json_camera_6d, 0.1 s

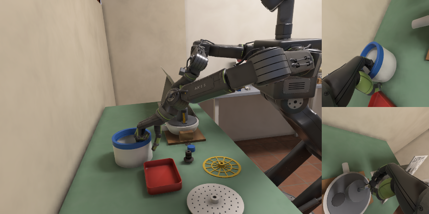R 93 -21 1055, 8 95 30, -75 -14 65, 16, tips 14 31 124, 24 64 125, 5 60 125, -10 40 58, -21 40 52. L -50 149 826, -10 99 12, 90 15 -41, 34, tips 15 -22 124, 24 -71 125, 7 -72 125, -9 -40 66, -21 -39 60. Base. Camera 457, -7 -95 -31
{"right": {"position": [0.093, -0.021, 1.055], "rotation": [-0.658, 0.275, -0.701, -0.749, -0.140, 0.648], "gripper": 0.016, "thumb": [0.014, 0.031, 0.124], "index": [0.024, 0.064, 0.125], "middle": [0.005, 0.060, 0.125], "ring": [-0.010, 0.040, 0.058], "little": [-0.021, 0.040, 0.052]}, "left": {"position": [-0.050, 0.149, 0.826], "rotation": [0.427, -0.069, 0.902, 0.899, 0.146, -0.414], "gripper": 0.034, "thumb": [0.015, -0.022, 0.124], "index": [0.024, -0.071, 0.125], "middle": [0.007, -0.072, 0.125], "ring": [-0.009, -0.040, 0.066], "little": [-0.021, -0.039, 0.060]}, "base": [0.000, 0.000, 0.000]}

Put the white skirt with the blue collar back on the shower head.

{"right": {"position": [0.091, -0.019, 1.056], "rotation": [-0.830, 0.226, -0.510, -0.554, -0.223, 0.802], "gripper": 0.001, "thumb": [0.018, 0.051, 0.117], "index": [0.022, 0.056, 0.123], "middle": [0.005, 0.052, 0.121], "ring": [-0.010, 0.041, 0.057], "little": [-0.021, 0.041, 0.052]}, "left": {"position": [-0.050, 0.152, 0.825], "rotation": [0.426, -0.071, 0.902, 0.899, 0.142, -0.414], "gripper": 0.034, "thumb": [0.016, -0.023, 0.124], "index": [0.024, -0.072, 0.125], "middle": [0.006, -0.072, 0.125], "ring": [-0.010, -0.040, 0.067], "little": [-0.021, -0.039, 0.060]}, "base": [0.000, 0.000, 0.000]}
